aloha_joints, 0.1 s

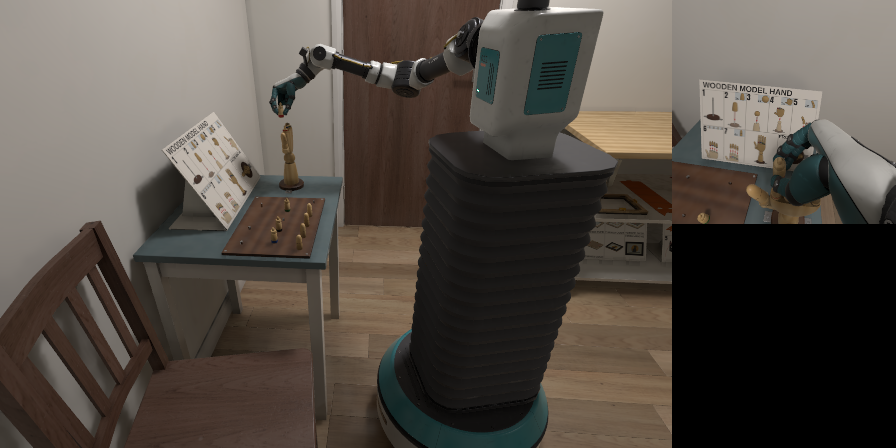R joints 24 62 80 76 -62 24, 534 -539 1014, 22 50 -84, 92 -40 1, 12, tips 15 31 124, 24 57 126, 7 58 125, -10 43 56, -22 42 51. Torso joints 357. Base. Camera 537 874 1366, -11 -86 -50, -99 14 -2
[0.421, 1.074, 1.404, 1.327, -1.088, 0.424, 0.12, 0.015, 0.031, 0.124, 0.024, 0.057, 0.126, 0.007, 0.058, 0.125, -0.010, 0.043, 0.056, -0.022, 0.042, 0.051, 0.357, 0.000, 0.000, 0.000]

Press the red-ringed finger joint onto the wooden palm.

[0.308, 1.110, 1.465, 1.344, -0.998, 0.453, 0.00, 0.016, 0.042, 0.121, 0.022, 0.050, 0.123, 0.006, 0.054, 0.123, -0.011, 0.043, 0.056, -0.021, 0.042, 0.052, 0.357, 0.000, 0.000, 0.000]
